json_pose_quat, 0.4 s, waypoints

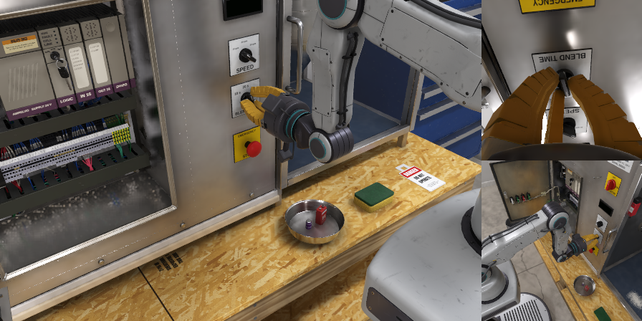R 650 21 961, 100 3 0, -3 98 -18, 13. Camera -103 539 1390, 71 -45 -54, -56 -83 -3
{"arm": {"position": [0.650, 0.021, 0.961], "rotation": [0.704, -0.077, 0.705, -0.053], "gripper": 0.013}}

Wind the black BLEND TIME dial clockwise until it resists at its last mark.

{"arm": {"position": [0.651, 0.019, 0.960], "rotation": [0.699, 0.086, 0.701, 0.109], "gripper": 0.004}}
